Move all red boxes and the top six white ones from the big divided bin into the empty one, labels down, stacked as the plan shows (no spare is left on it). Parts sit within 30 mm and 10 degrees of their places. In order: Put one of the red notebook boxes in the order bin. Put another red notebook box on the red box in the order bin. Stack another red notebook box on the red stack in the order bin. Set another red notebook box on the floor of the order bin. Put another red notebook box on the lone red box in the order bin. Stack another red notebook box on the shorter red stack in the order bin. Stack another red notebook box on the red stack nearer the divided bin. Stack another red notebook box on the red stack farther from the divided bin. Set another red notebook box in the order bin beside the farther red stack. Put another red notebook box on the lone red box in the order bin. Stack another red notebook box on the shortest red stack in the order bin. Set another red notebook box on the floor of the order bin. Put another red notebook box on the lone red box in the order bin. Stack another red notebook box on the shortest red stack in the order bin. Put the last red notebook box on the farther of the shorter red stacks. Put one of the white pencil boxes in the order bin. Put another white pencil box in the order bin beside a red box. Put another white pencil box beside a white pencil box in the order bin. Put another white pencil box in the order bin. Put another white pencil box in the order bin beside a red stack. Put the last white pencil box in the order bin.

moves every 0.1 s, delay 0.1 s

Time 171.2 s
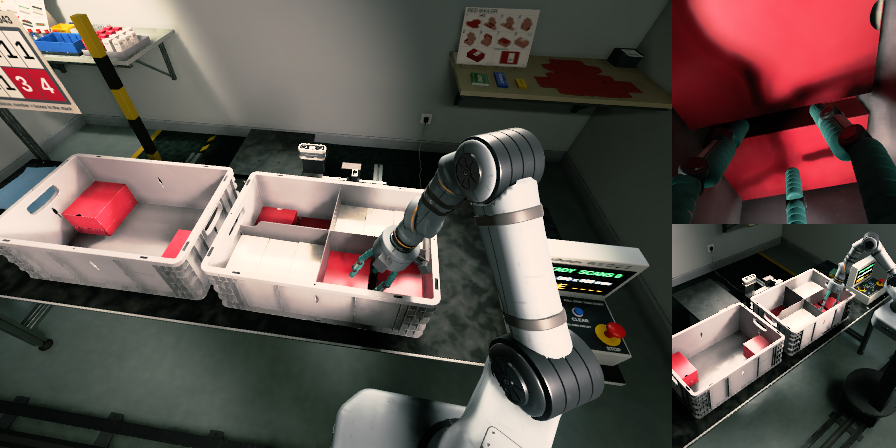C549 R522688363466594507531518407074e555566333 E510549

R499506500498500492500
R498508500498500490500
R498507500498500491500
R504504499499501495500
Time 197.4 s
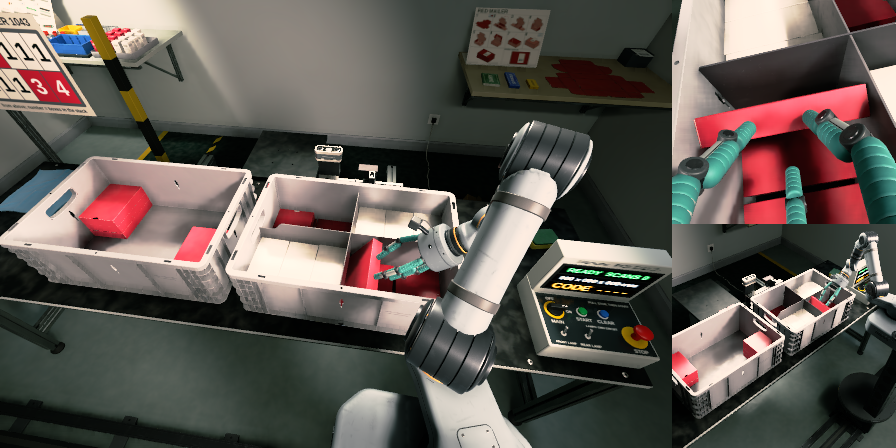C549 R530672362429569513482463591071e570566335 E510549

R492493500501499509500
R497494499500499505500
R500497500500500502510
hold
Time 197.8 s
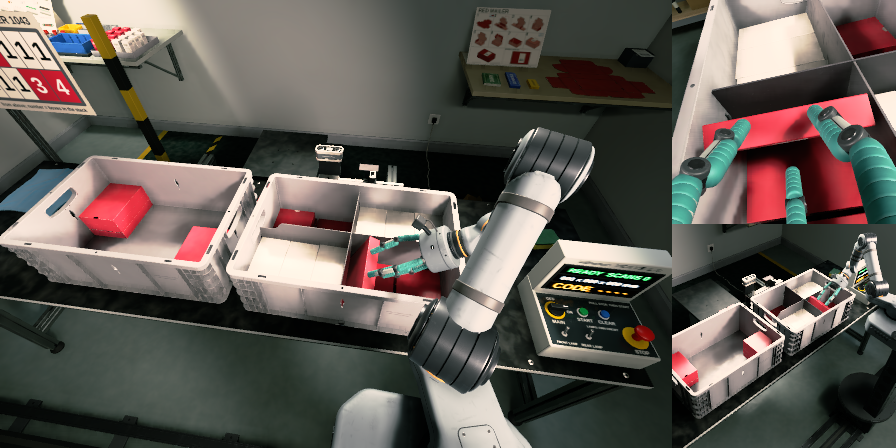C549 R528669362421560513485460591073e575569336 E510549

hold
R500500500501500500492
hold
hold
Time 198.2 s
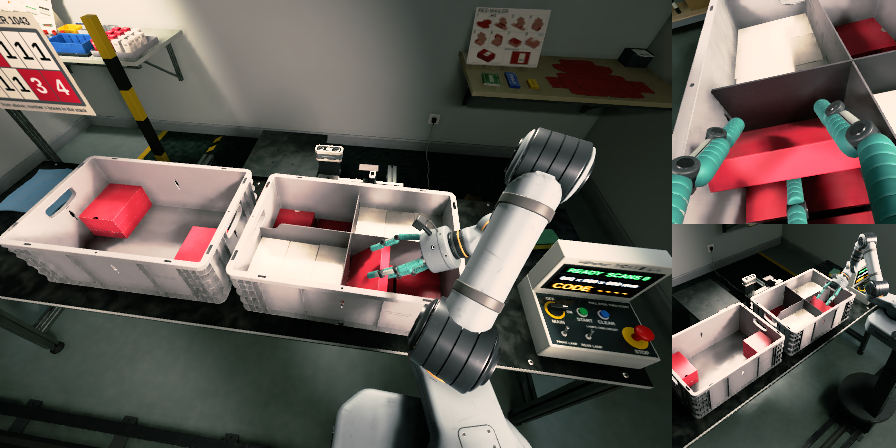C549 R528669362421560514486460590081e576569336 E510549

hold
hold
R497503501499500496500
R495505501498500492500
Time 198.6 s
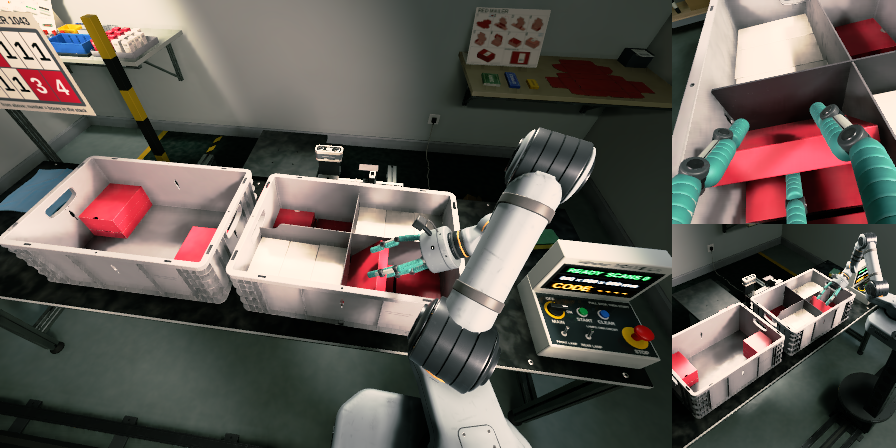C549 R528669362422560514486460590074e576569336 E510549

R493506501498500490500
R494507501499500490500
R496509501499500490500
R497510501498500490500
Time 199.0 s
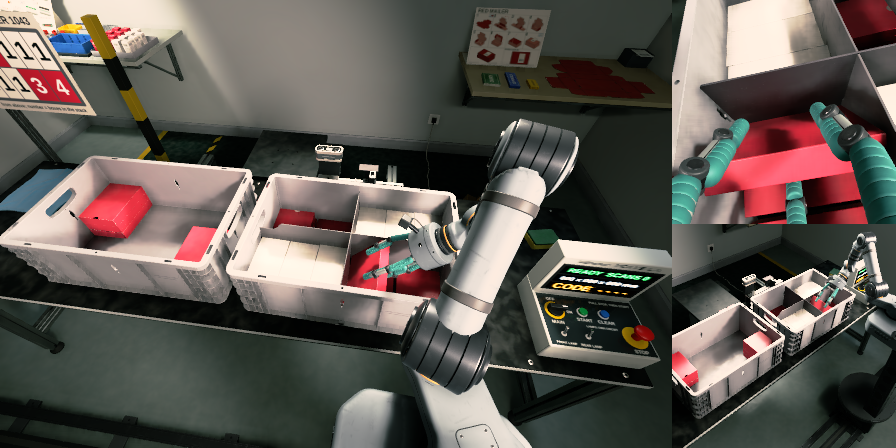C549 R525672362431571513480465591074e567565335 E510549

R497510501498500490500
R497509501499500491500
R498505500499500494500
hold
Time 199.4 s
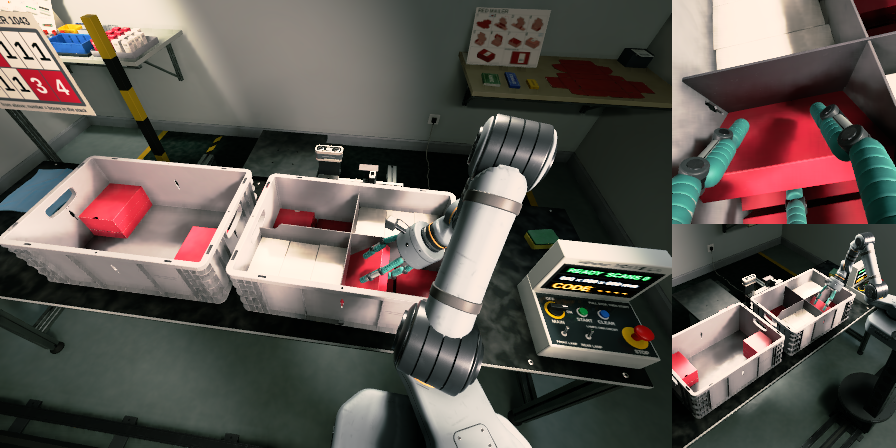C549 R524676363441580511476470592074e559563335 E510549

hold
hold
R500500500500500500460
R500500500500500500460
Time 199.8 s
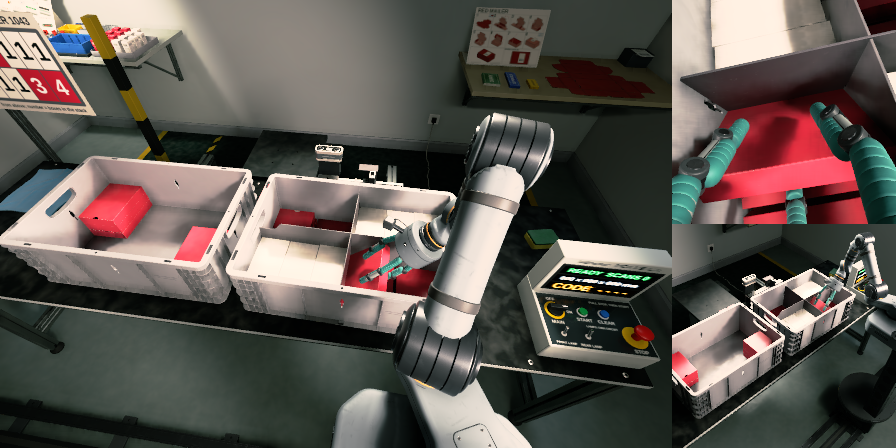C549 R524677362442581510475471592074e557562335 E510549

R500500500500500500460
R500500500500500500460
R500500500500500500460
R500501500500500500461
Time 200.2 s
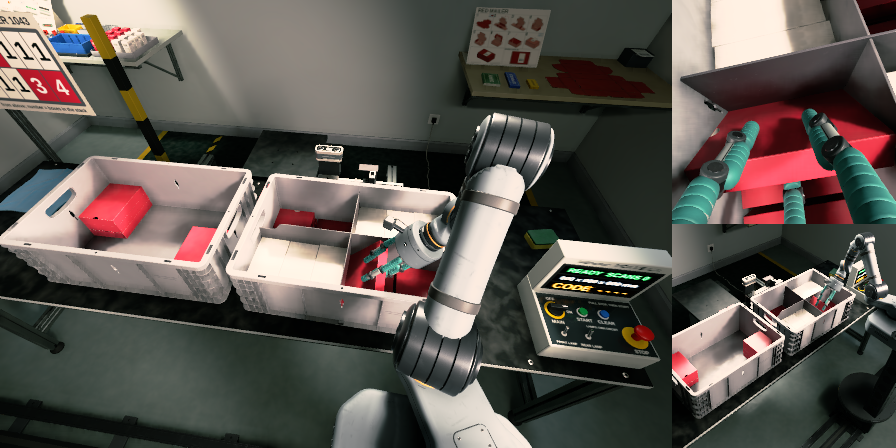C549 R524676362442581510475471592051e558562335 E510549

hold
hold
hold
hold
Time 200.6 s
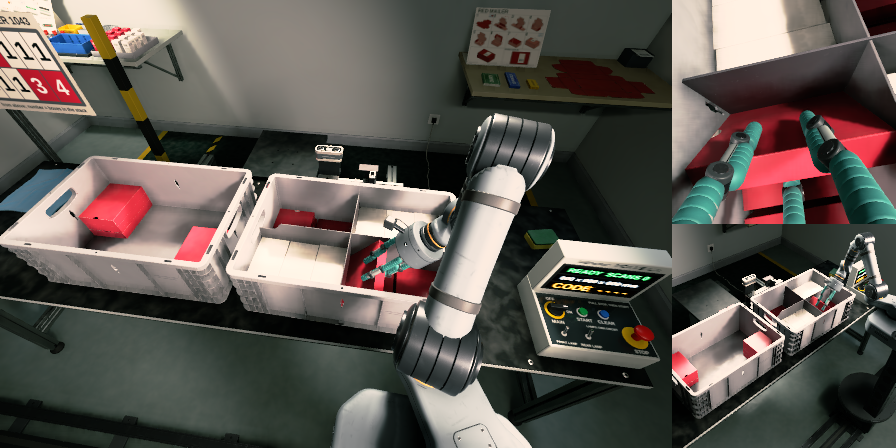C549 R524676363441580510476471593047e558563335 E510549

R503497500
R505488500
R505478500
R504473499
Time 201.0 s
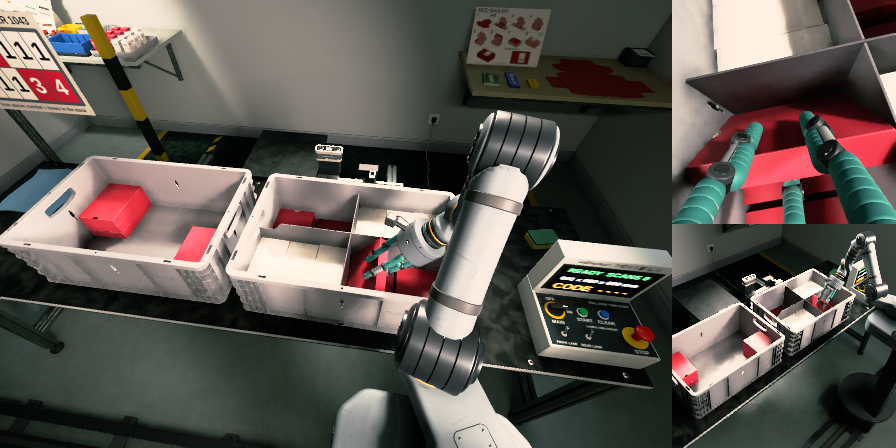C549 R525673362442581510475471592045e557561333 E510549

R504468499
R503460500
R503453500
R502448500
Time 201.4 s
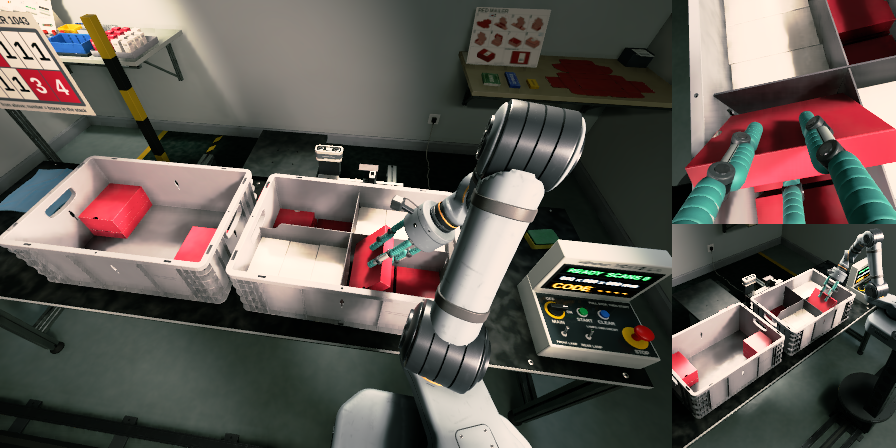C549 R527657362443581510475471592045e554552323 E510549

R501447503
R500447507
R496457519
R491473535501499501500
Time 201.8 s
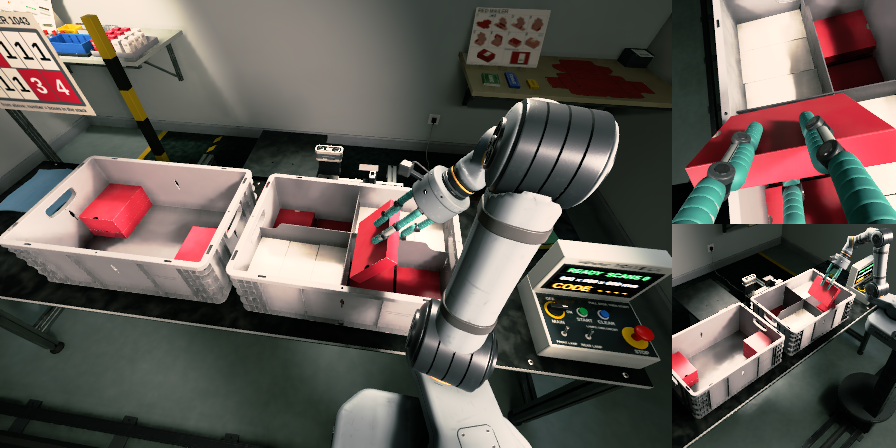C549 R527635364443582510475471592045e550545311 E510549

R487488548
R485497553
R484501553501500502500
R484501553
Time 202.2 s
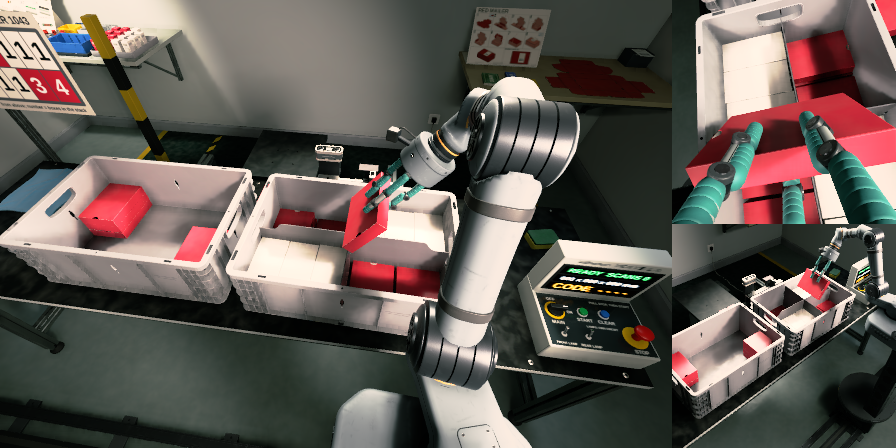C549 R522631383443582508473472592045e550550321 E510549

R485501552502500501500
R486501550
R488501544
R490500535
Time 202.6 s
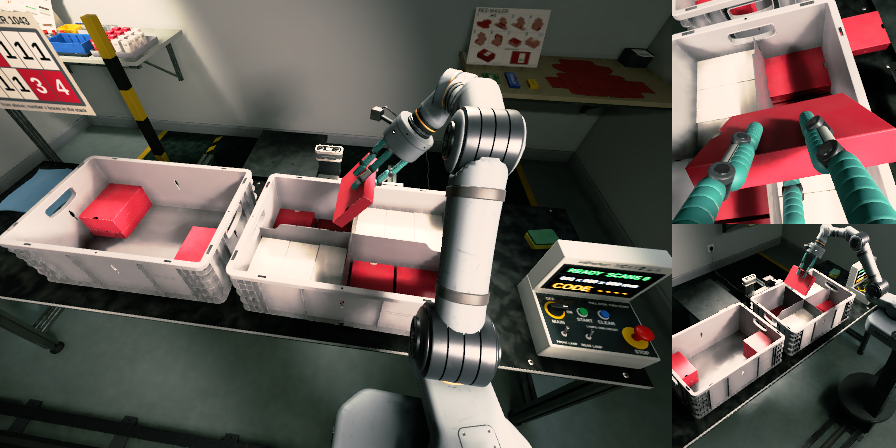C549 R516631404443582507472472592045e550562339 E510549

R494500522
R497499510
hold
hold
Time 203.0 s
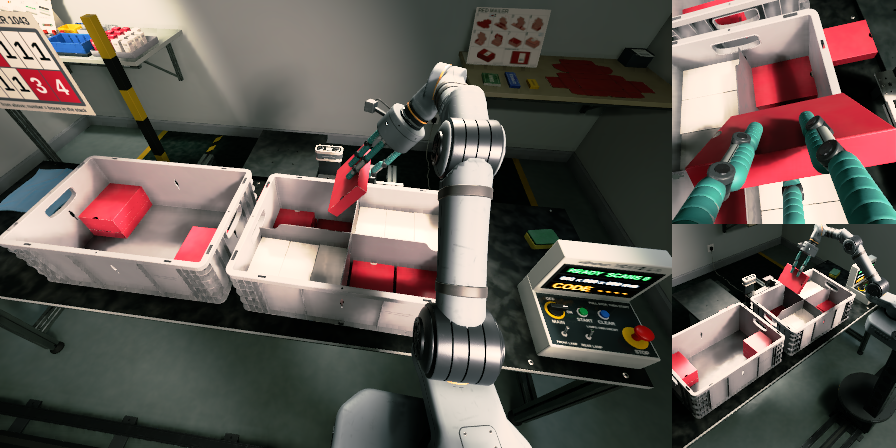C549 R514631412442581508473471592045e550570347 E510549

R500500500
B500502500
B500505500
B499510500
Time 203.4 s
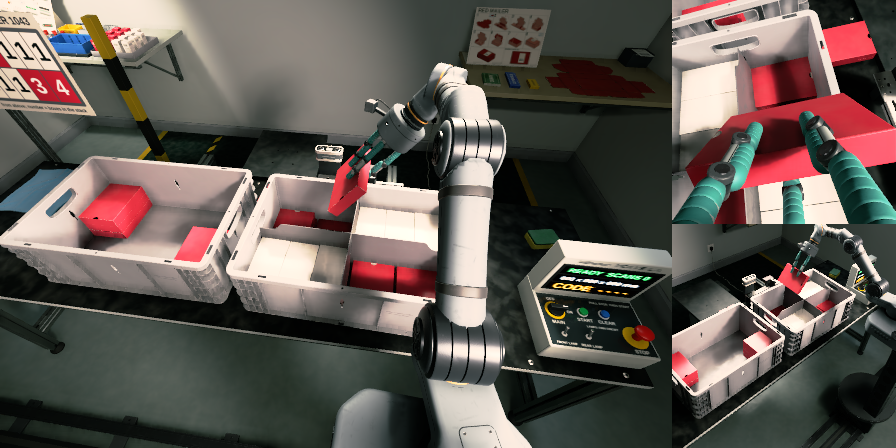C549 R514631412442581509473471592045e550570347 E510549

B499516500
B500522500
B499528500
B498533500
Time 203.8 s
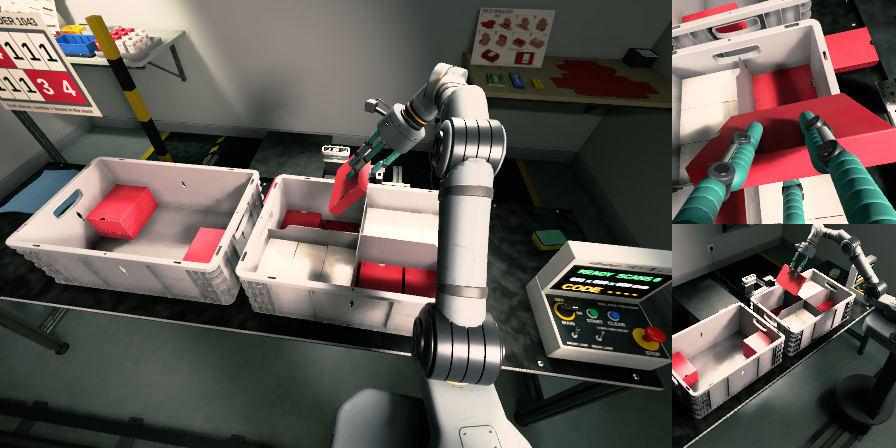C549 R514631412442581509473471592045e552570347 E510549

B499537500
B499542500
B498547500
B498551500
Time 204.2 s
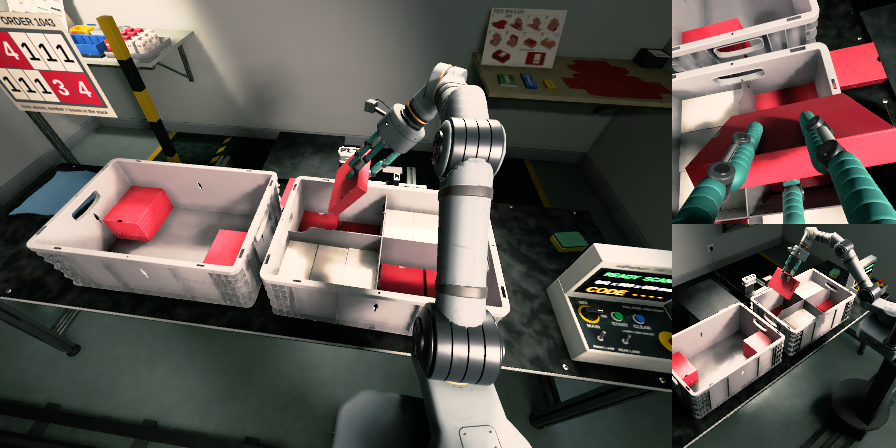C549 R514631412442581509473471592045e552570347 E510549

B498554500
B497558500
B497562500
B498565500
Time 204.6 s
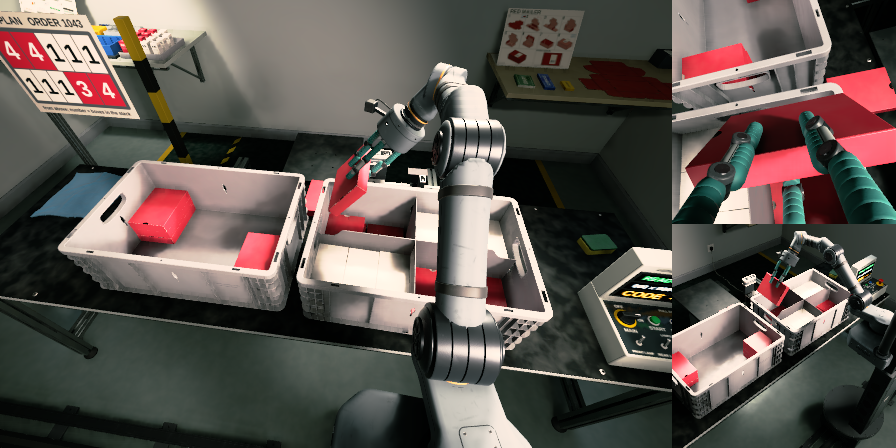C549 R514631412442581509473471592045e553570347 E510549

B498568500
B497570500
B497571500
B497572500
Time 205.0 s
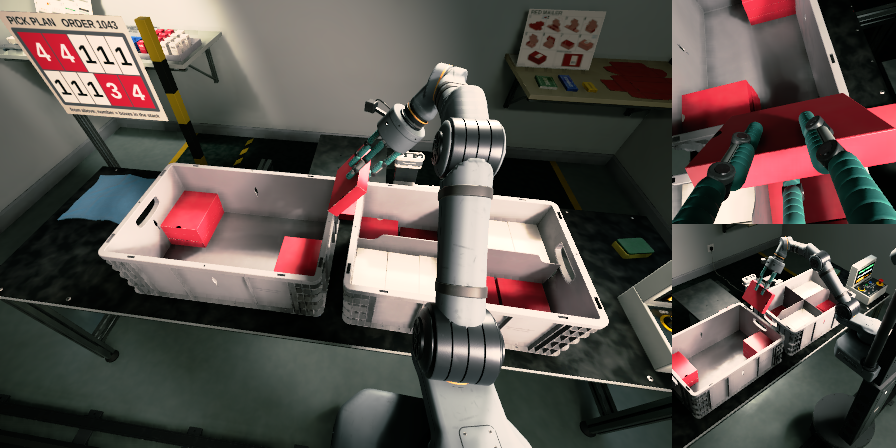C549 R514631412442581509473471592045e554570347 E510549

B497574500
B498575500
B497575500
B497574500
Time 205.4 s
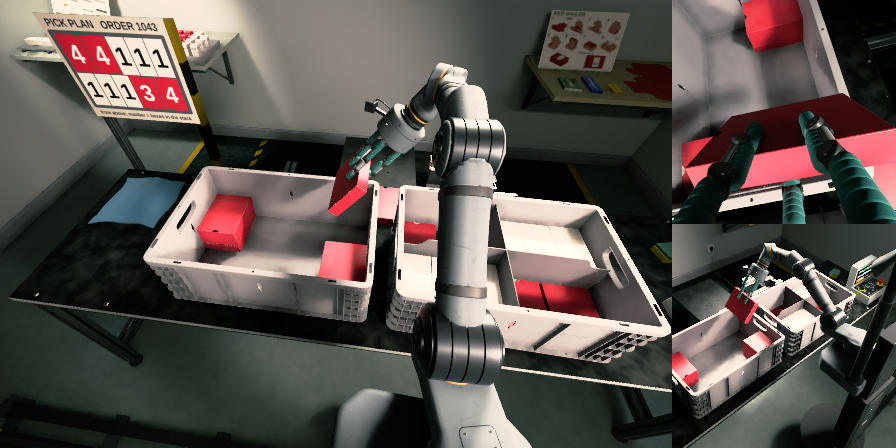C549 R514631412442581509473471592045e555570347 E510549

B498573500
B497572500
B497571500
B497570500
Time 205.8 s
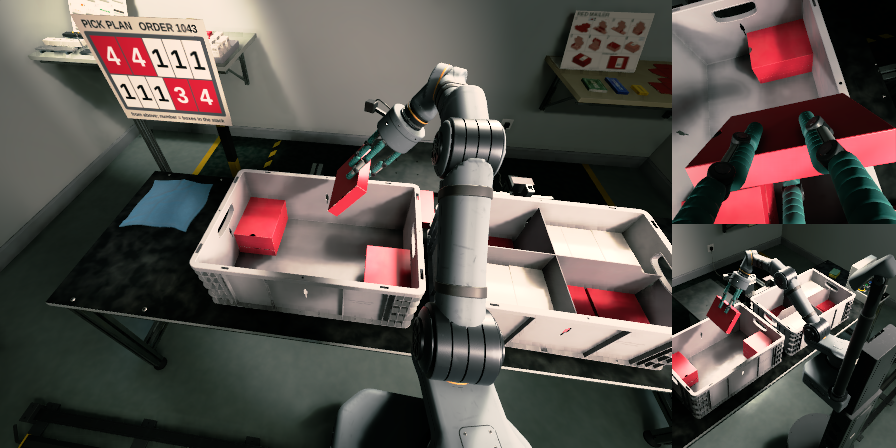C549 R514632412442581509473471592045e554570347 E510549

B497567500
B498564500
B498561500
B498557500
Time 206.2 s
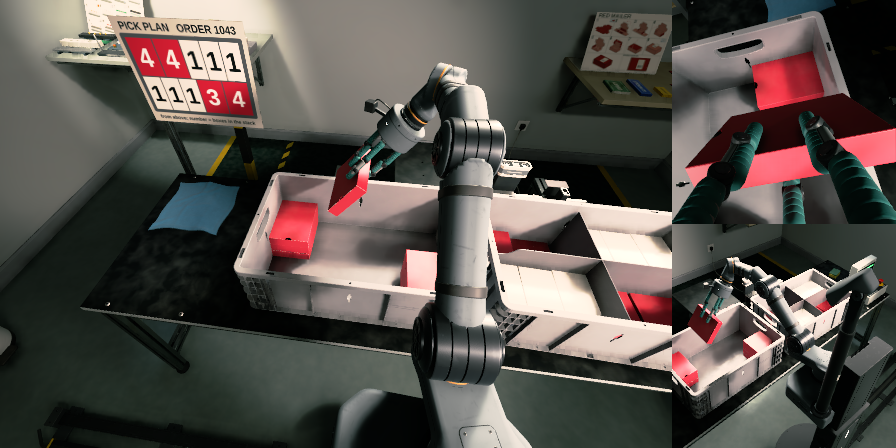C549 R514631412442581509473471592045e554570347 E510549

B498553500
B498550500
B498546500
B498541500
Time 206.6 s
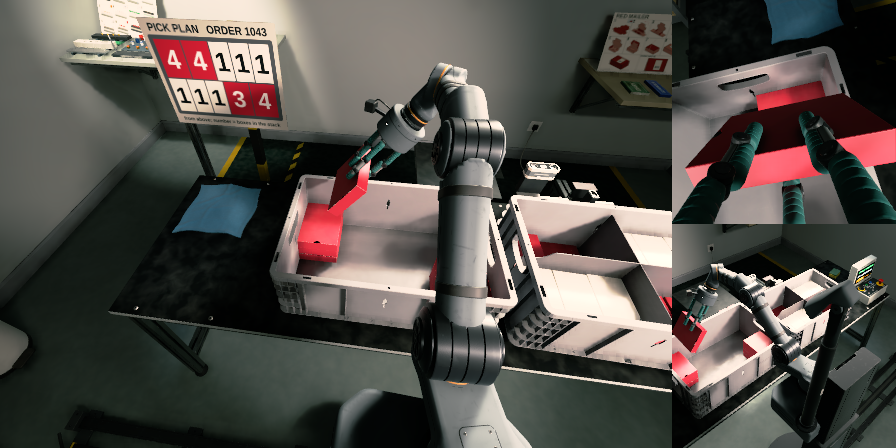C549 R514631412442581509473471592045e553570347 E510549

B499535500
B499530500
B499526500
B499521500
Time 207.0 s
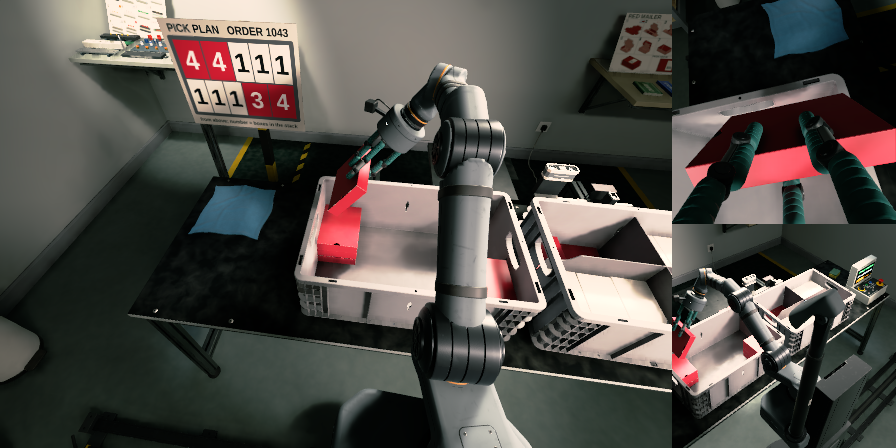C549 R514632412442581509473471592045e552570347 E510549

B499515500
B500509500
hold
hold
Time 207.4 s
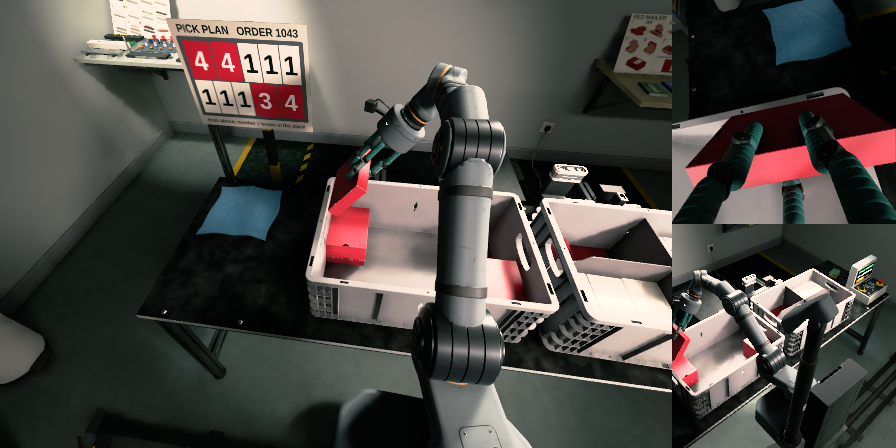C549 R514631412442581509473471592045e551570347 E510549

hold
hold
hold
R500514500
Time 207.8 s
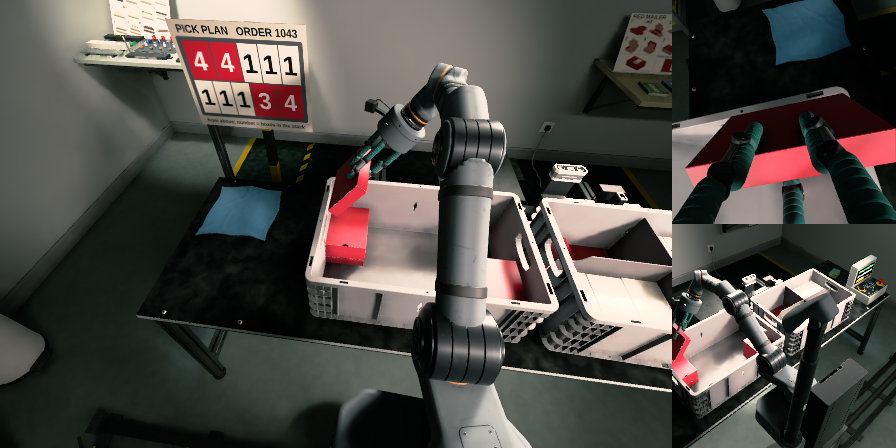C549 R514631412442581509473471592045e550570347 E510549

R501528500
R500539501
R499543503
R498539504
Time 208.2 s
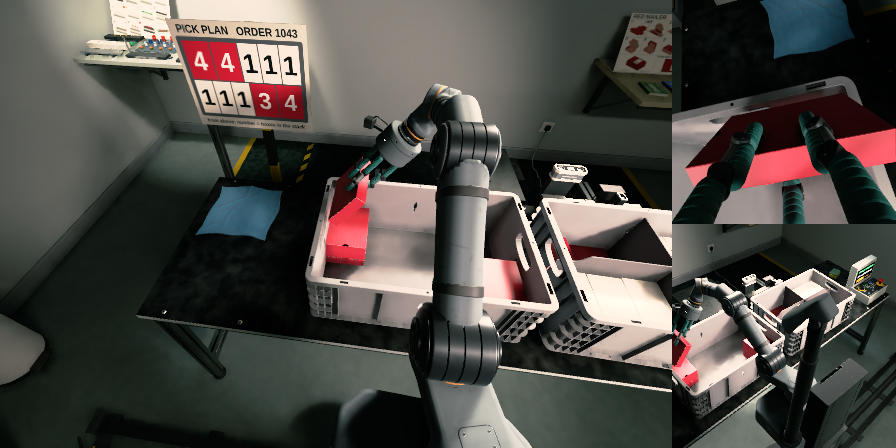C549 R514644413442581509473471592045e550572349 E510549

R497532504
R497524503
R498519501
R499517500
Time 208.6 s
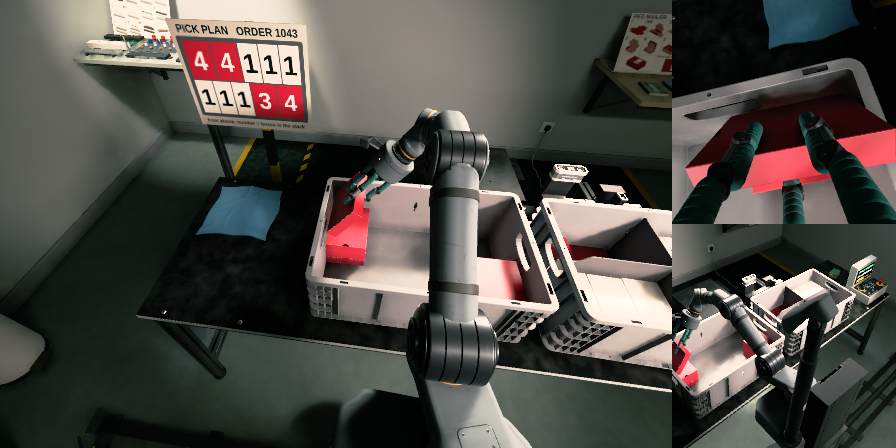C549 R513658414442581509473471592045e549578353 E510549

R499517500
R498517500
R498515500
R499509500
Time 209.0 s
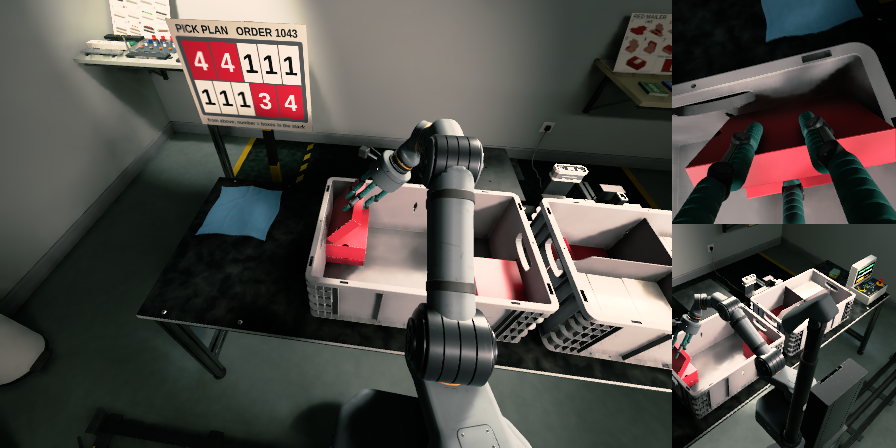C549 R512665414442581509473471592045e549582354 E510549

hold
hold
R500500500500500499540
R501500500500500498540
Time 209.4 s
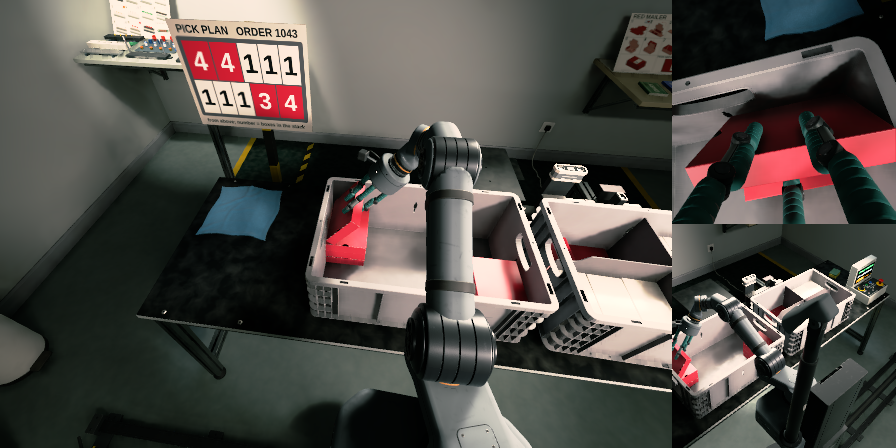C549 R512667415442581509473471592045e549583355 E510549

R501501500500499498540
R501500499500500499540
R501501500500500499540
R501501500500500499540
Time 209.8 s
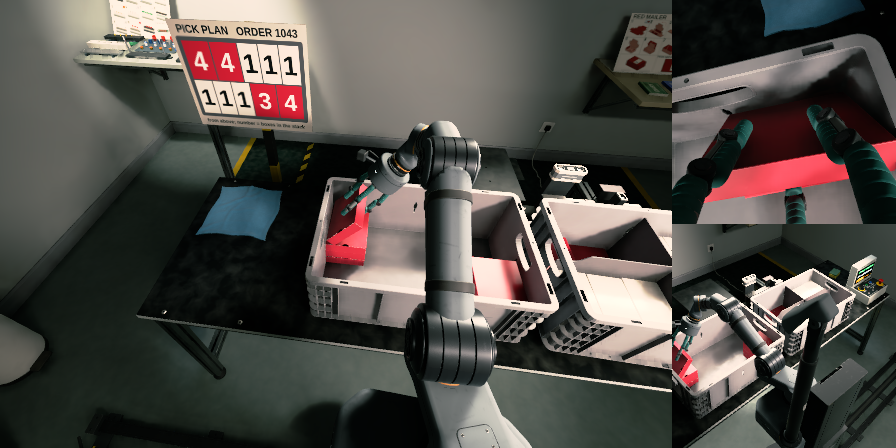C549 R512667414443582509473472592071e548583355 E510549

R501501500500500499540
R502501500500500498540
R502503500499500497535
R501507500499500495500
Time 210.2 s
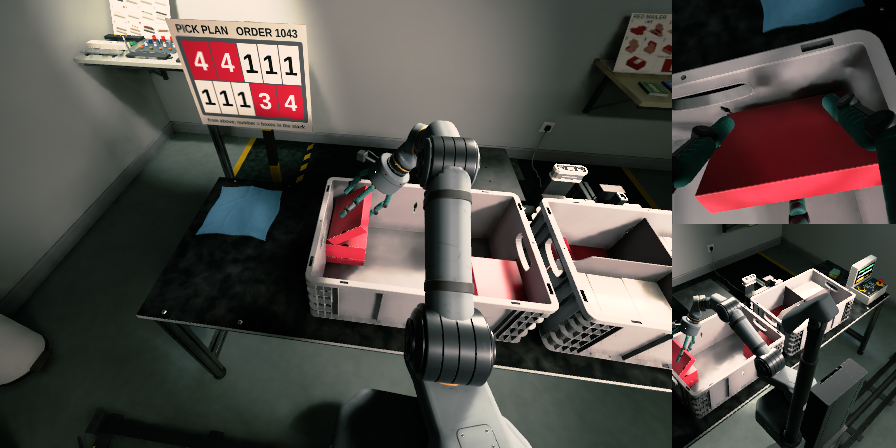C549 R513668414445583508472472592106e548582355 E510549

R500511500499500495500
R500514499500500495500
R499517499500500495500
R498520500499500495500
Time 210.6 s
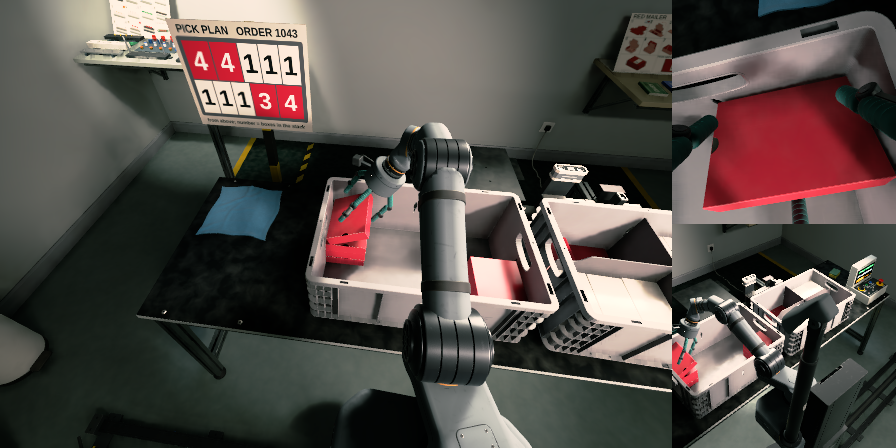C549 R513673414451587507470475592128e545584356 E510549

R496521501499500496500
R496519501
R499512500
R502504499
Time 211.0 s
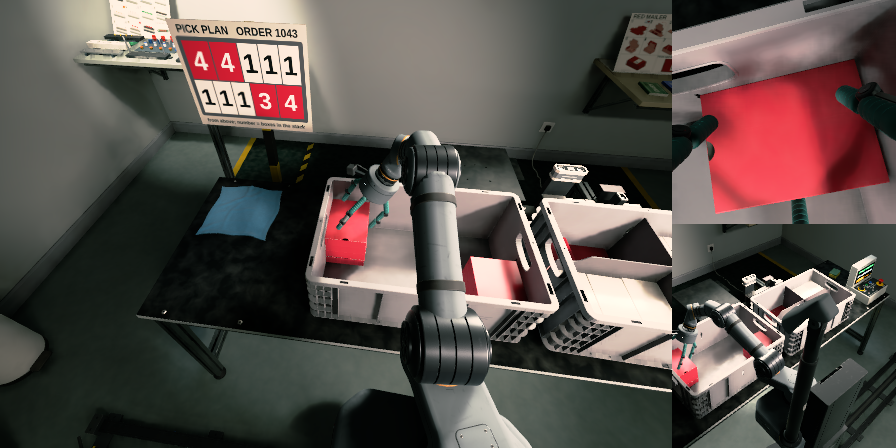C549 R512681414455589506469478592128e543588358 E510549

R505500500
R506499500
R509499499
R512498498
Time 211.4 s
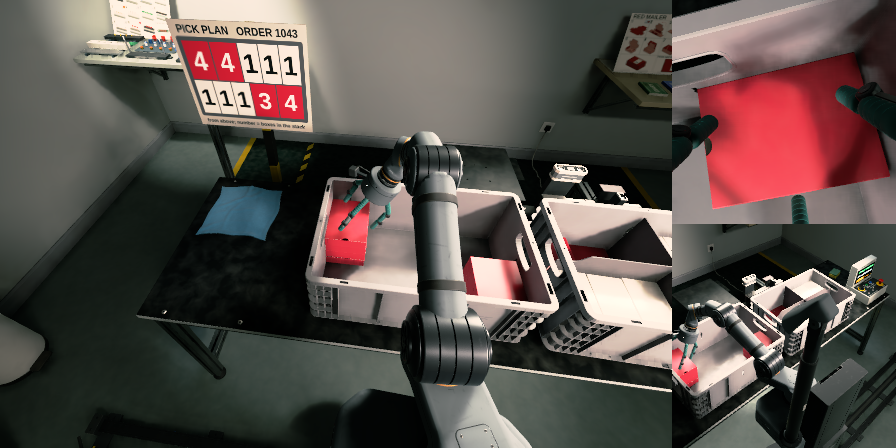C549 R514682414455589506469478592128e543588358 E510549

R513494498
R512489498
R510480497500500499500
R509472494500500497500
